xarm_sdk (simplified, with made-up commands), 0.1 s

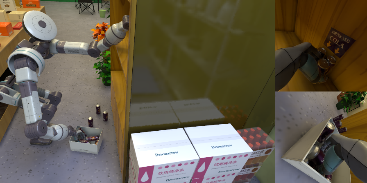R 447 -171 83, 40 -22 -89, 20 97 -14, 58, tips 21 14 153, 29 98 155, 5 87 154. L 1098 -6 1165, 75 -28 -59, -34 -94 2, 65, tips 21 -15 153, 30 -100 155, 6 -100 155. Base. Camera 804 -1531 1657, 11 82 -56, 99 -8 7
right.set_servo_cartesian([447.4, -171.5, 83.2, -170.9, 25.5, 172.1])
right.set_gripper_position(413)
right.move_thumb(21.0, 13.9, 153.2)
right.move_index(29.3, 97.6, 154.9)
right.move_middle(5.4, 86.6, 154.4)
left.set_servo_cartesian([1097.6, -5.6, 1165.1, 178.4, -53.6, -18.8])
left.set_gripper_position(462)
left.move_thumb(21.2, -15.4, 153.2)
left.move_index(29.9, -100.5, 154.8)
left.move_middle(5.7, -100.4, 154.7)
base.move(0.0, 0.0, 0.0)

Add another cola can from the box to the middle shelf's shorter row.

right.set_servo_cartesian([446.7, -174.4, 79.8, -170.0, 25.5, 172.5])
right.set_gripper_position(278)
right.move_thumb(23.0, 45.9, 148.2)
right.move_index(29.3, 76.6, 150.9)
right.move_middle(6.5, 77.9, 151.6)
left.set_servo_cartesian([1098.3, -6.1, 1164.2, 178.4, -53.6, -18.8])
left.set_gripper_position(452)
left.move_thumb(21.3, -15.9, 153.2)
left.move_index(29.9, -99.5, 154.8)
left.move_middle(5.8, -99.9, 154.7)
base.move(0.0, -0.1, 0.0)
